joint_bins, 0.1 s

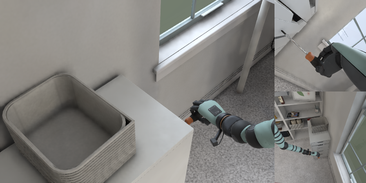R joints -9 -9 54 22 18 6, 374 -39 21, 45 -22 -86, 88 -6 48, 23, tips 15 35 124, 23 73 125, 5 72 125, -13 67 122, -32 68 109. Torso joints 408. Camera -56 662 1011, 51 -46 -73, -68 -73 -2

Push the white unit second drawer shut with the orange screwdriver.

125 128 128 131 127 130 21 128 128 128 128 128 128 128 128 128 128 128 128 128 128 128 128
